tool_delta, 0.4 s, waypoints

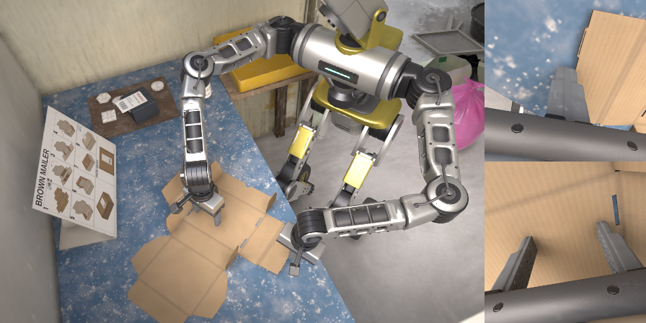R -152 961 542, -1 100 -1, -80 0 60, 67. L 88 959 411, -13 99 9, -82 -16 55, 0. Base. Camera 975, -4 79 61, 100 5 0

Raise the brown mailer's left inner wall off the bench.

R496498514500499500499 L500515484449499494501 B500500500
